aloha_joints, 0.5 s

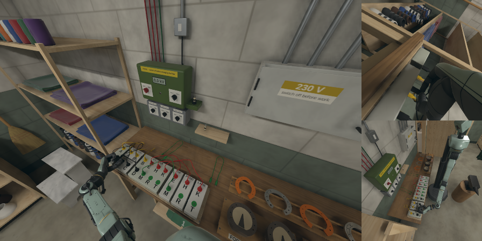R joints 9 29 54 -86 -58 10, 696 -337 88, -26 -95 -17, 96 -26 1, 0, tips 22 45 129, 25 65 131, 8 53 89, -13 48 79. Torso joints 646. Base. Head -62 38. Camera 68 -75 839, 37 -70 -61, -88 -47 0
[0.160, 0.508, 0.935, -1.495, -1.015, 0.177, 0.00, 0.022, 0.045, 0.129, 0.025, 0.065, 0.131, 0.008, 0.053, 0.089, -0.013, 0.048, 0.079, 0.646, 0.000, 0.000, 0.000, -1.083, 0.664]

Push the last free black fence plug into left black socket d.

[0.164, 0.531, 0.848, -1.523, -1.006, 0.240, 0.00, 0.027, 0.072, 0.111, 0.031, 0.039, 0.111, 0.008, 0.052, 0.081, -0.013, 0.048, 0.073, 0.645, 0.000, 0.000, 0.000, -1.082, 0.664]
